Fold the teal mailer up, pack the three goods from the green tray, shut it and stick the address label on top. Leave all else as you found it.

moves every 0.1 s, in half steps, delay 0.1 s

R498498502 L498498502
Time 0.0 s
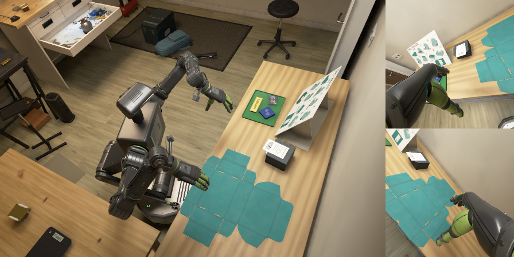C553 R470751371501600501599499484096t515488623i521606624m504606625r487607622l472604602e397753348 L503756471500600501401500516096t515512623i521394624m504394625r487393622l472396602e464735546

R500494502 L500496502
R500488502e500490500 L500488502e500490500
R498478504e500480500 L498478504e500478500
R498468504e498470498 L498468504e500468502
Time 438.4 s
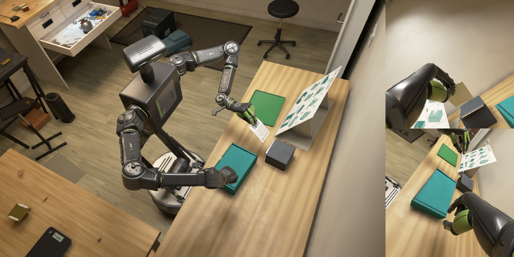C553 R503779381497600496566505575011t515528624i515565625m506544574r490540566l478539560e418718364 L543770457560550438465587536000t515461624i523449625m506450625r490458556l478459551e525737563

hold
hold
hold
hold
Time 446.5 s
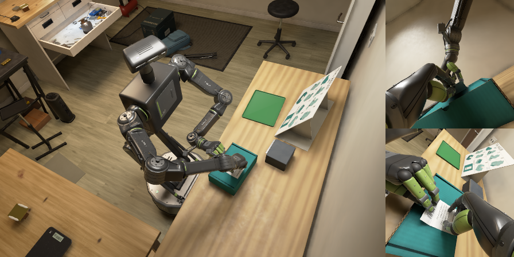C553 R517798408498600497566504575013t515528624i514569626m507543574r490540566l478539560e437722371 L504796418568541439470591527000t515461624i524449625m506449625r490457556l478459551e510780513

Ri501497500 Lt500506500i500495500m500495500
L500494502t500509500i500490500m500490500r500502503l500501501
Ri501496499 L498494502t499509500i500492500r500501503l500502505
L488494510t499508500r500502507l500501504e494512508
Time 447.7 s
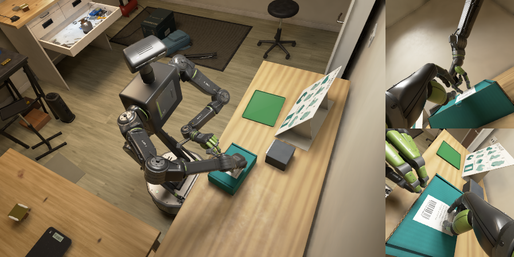C553 R517798408498600497566504575012t515528624i515565625m507543574r490540566l478539560e437722371 L496790430568541439470591527015t515469624i524439625m506439625r490459565l478461558e507786521

L551454581e543454585
Ri500499500 L559458577e539448595
L555460571e529446592
R492512498 L533474542
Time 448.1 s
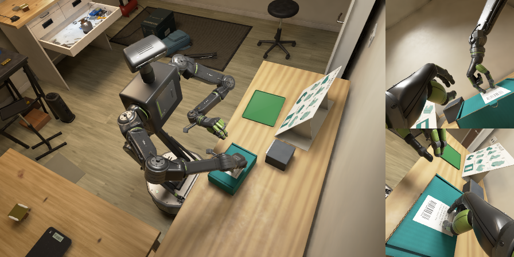C553 R517798408498600497566504575011t515528624i515564625m507543574r490540566l478539560e437722371 L507780448568541439470591528015t515468624i524439625m506439625r490460566l478461559e516777540

L510492512
Ri500501500
hold
L498498500
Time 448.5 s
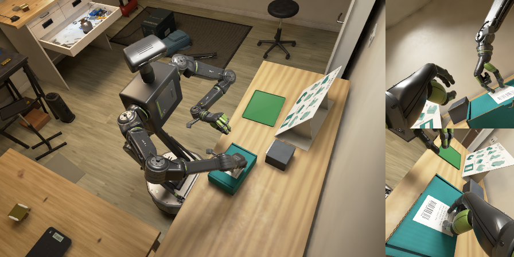C553 R517798408498600497566504575011t515528624i515565625m507544574r490540566l478539560e437722371 L510778451568541439470591527015t515468624i524439625m506438625r490460566l478461559e518773547

Ri500501500
L506504490504502504500
Ri500501501 L516514472514506514500
L525520460520508520500
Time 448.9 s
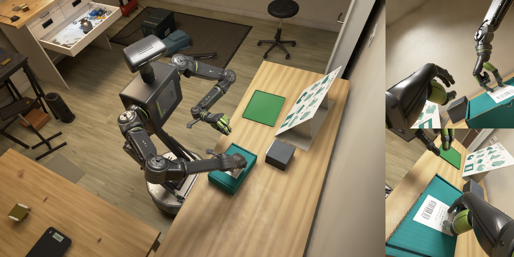C553 R517798408498600496566504575011t515528624i515565625m506544574r490540566l478539560e437722371 L511780450566545439467590530015t515468624i524439625m506438625r490460566l478461559e518772547

L527522458522508522500
L525524458522508522500e518472478
L525524456522508522500e518470474
Ri500502500 L521530462520506520500e512480478
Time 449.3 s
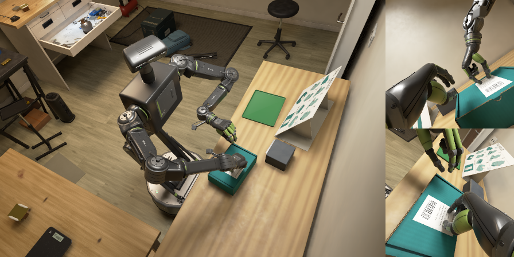C553 R517798408498600497566504575011t515528624i515565625m507543574r490540566l478539560e437722371 L517786440553564445456577546015t515468624i524439625m506438625r490460566l478461559e521767543

L516544472516504514500e502496484
L510548484508504508500e498504492
Ri500502501 L502542494502502504500
L498526500
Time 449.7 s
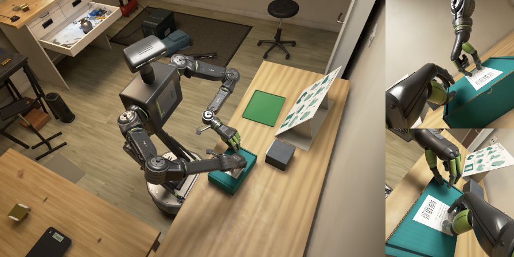C553 R517798408498600497566504575011t515528624i515565625m506544574r490540566l478539560e437722371 L520796435545574450450567555015t515468624i524439625m506438625r490460566l478461559e522765540

L498510502
Lt500502501
hold
Lt500504501
R486512502502500500500 Lt500505501
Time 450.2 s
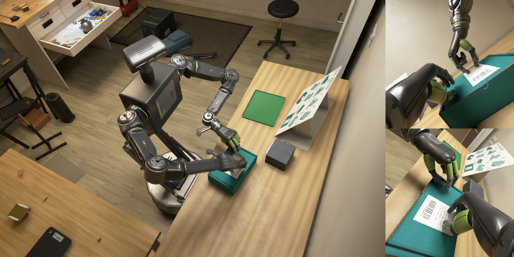C553 R517798408498600496566504575012t515528624i515566625m506544574r490540566l478539560e437722371 L519798435545574450450567555011t515465624i524439625m506438625r490460566l478461559e522767540

R476512508508500496500i500502501 Lt500506502
R468512516510500494500
R466512520506498498500 Lt500507502
R466512520
